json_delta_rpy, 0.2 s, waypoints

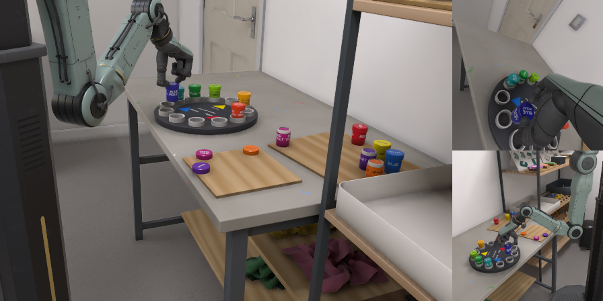R 524 62 916, 0 -1 -100, 100 -4 0, 21, tips 22 28 130, 23 83 130, 8 54 76, -13 52 67. Base. Camera -564 -766 1273, 80 46 -39, 51 -86 3

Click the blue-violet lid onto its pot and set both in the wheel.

{"arm": {"position": {"x": -6.9, "y": 19.2, "z": -18.0}, "rotation": {"roll": 0.3, "pitch": -0.4, "yaw": 1.4}, "grip": 0.06, "thumb": {"thumb_x": 1.8, "thumb_y": 18.8, "thumb_z": -7.4}, "index": {"index_x": 3.0, "index_y": -17.4, "index_z": -7.4}, "middle": {"middle_x": 0.0, "middle_y": -1.0, "middle_z": 1.3}, "ring": {"ring_x": 0.0, "ring_y": -0.7, "ring_z": 0.4}}, "base": {"forward": 0.5, "left": 0.0, "turn_left": 0.0}}
